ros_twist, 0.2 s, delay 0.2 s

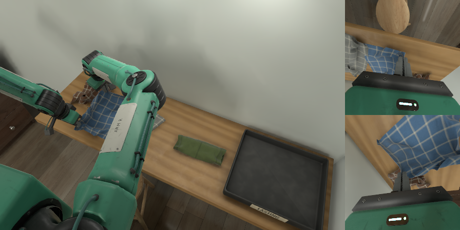R 699 133 120, 20 13 -97, -93 32 -15, 2. L 508 180 78, 23 -5 -97, 10 99 -2, 2. Base. Camera 85 -393 927, 57 18 -80, 31 -95 0

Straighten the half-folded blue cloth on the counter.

right_twist: {linear: {x: 0.036, y: -0.014, z: 0.004}, angular: {x: -0.08, y: -0.09, z: -0.05}}
right_gripper: {position: 0.000}
left_twist: {linear: {x: -0.010, y: -0.005, z: 0.006}, angular: {x: 0.00, y: 0.00, z: 0.00}}
left_gripper: {position: 0.000}
cmd_vel: {linear: {x: 0.000, y: 0.000}, angular: {z: 0.00}}
